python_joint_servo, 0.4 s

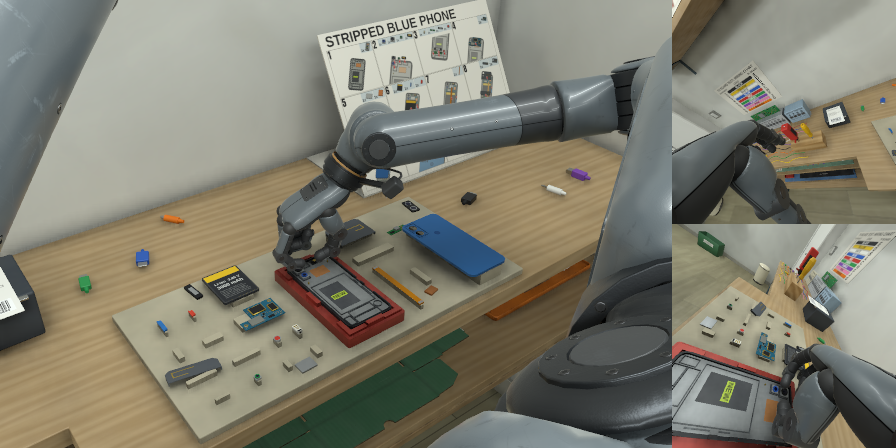R joints 8 68 -26 107 75 -46 -20, 522 -325 47, -1 -1 -100, 74 68 -1, 6, tips 17 30 107, 25 62 109, 6 44 72, -13 40 64. L joints 59 75 -25 130 75 -98 61, 517 194 447, 0 0 -100, -100 0 0, 96, tips 17 13 122, 29 -106 123, 6 -107 125, -18 -107 121. Torso joints 738. Base. Camera 125 413 662, 36 -76 -55, -90 -43 1
right.servo_j([0.131, 1.188, -0.454, 1.873, 1.312, -0.794, -0.349])
right.gripper.move(0.006)
right.move_thumb(0.017, 0.030, 0.107)
right.move_index(0.025, 0.062, 0.109)
right.move_middle(0.006, 0.044, 0.072)
right.move_ring(-0.013, 0.040, 0.064)
left.servo_j([1.037, 1.301, -0.429, 2.264, 1.310, -1.717, 1.071])
left.gripper.move(0.096)
left.move_thumb(0.017, 0.013, 0.122)
left.move_index(0.029, -0.106, 0.123)
left.move_middle(0.006, -0.107, 0.125)
left.move_ring(-0.018, -0.107, 0.121)
torso.move(0.738)
base.move(0.000, 0.000, 0.000)

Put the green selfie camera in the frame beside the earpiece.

right.servo_j([0.024, 0.919, -0.529, 2.096, 0.398, -1.014, 0.645])
right.move_thumb(0.017, 0.031, 0.107)
right.move_middle(0.006, 0.044, 0.075)
right.move_ring(-0.013, 0.040, 0.067)
left.servo_j([1.035, 1.302, -0.428, 2.264, 1.309, -1.716, 1.070])
